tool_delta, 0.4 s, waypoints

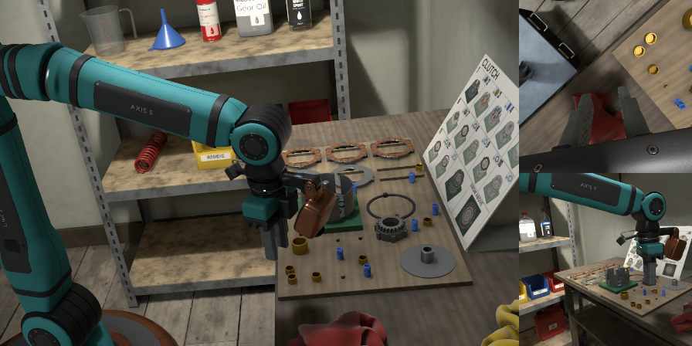R -54 644 895, -1 100 0, 50 1 86, 30. Camera 793, -6 48 88, 99 13 0

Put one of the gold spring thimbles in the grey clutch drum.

R514565593499500546500
